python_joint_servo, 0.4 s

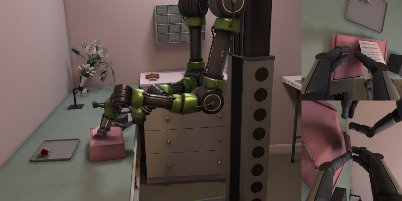R joints -41 -8 103 -27 -65 46, 536 -1 136, 98 1 -18, 18 0 98, 0, tips 0 -7 144, 12 6 146, -12 6 146. L joints -3 5 98 56 -76 86, 590 74 133, 43 -27 -86, -1 -96 29, 9, tips 0 14 145, 12 -12 146, -12 -13 146. Torso joints 653. Base. Camera 552 1369 614, -14 -95 -27, -99 15 -5
right.servo_j([-0.723, -0.140, 1.789, -0.479, -1.140, 0.802])
right.gripper.move(0.000)
right.move_thumb(0.000, -0.007, 0.144)
right.move_index(0.012, 0.006, 0.146)
right.move_middle(-0.012, 0.006, 0.146)
left.servo_j([-0.048, 0.094, 1.709, 0.976, -1.329, 1.496])
left.gripper.move(0.009)
left.move_thumb(0.000, 0.014, 0.145)
left.move_index(0.012, -0.012, 0.146)
left.move_middle(-0.012, -0.013, 0.146)
torso.move(0.653)
base.move(0.000, 0.000, 0.000)

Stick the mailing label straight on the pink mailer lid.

right.servo_j([-0.688, -0.099, 1.774, -0.337, -1.265, 0.708])
right.move_thumb(0.000, 0.003, 0.140)
right.move_index(0.012, -0.002, 0.142)
right.move_middle(-0.012, -0.003, 0.142)
left.servo_j([-0.070, 0.113, 1.705, 0.929, -1.330, 1.574])
left.gripper.move(0.010)
left.move_thumb(0.000, 0.014, 0.146)
